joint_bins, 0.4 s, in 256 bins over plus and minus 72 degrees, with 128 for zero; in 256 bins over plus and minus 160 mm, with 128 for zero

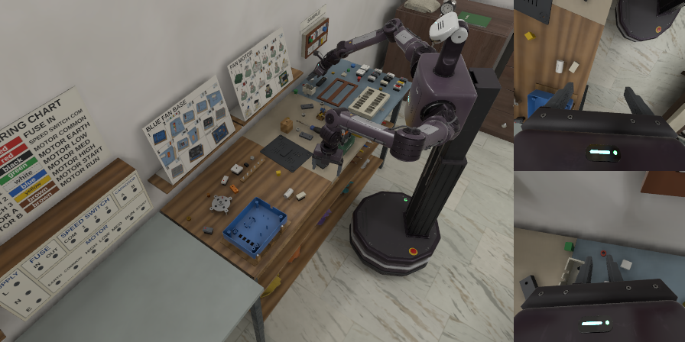R joints 87 75 -120 70 -19 0 106, 586 -607 81, 62 -15 -77, -25 -97 0, 26. L joints 126 50 -127 104 -77 20 33, 480 278 238, 0 0 -100, -96 27 0, 96. Torso joints 761. Base. Camera 555 1332 1440, 14 -64 -76, -99 -14 -6

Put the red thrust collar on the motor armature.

122 117 124 111 136 136 134 60 128 128 128 129 128 128 128 222 128 128 128 128
